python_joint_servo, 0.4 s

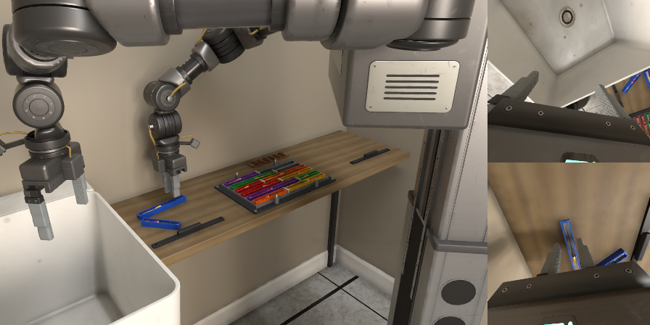R joints 72 23 -112 64 -56 -3 82, 560 -265 42, 0 0 -100, -78 62 0, 31. L joints 92 15 -112 71 -70 9 147, 609 177 225, 0 0 -100, 0 -100 0, 110. Torso joints 844. Base. Camera 200 752 597, 13 -91 -41, -99 -13 -2
right.servo_j([1.248, 0.407, -1.962, 1.121, -0.979, -0.054, 1.429])
right.gripper.move(0.031)
left.servo_j([1.604, 0.259, -1.960, 1.231, -1.221, 0.154, 2.564])
left.gripper.move(0.110)
torso.move(0.844)
base.move(0.000, 0.000, 0.000)

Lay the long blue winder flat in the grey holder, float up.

right.servo_j([1.240, 0.403, -1.963, 1.112, -0.970, -0.059, 1.426])
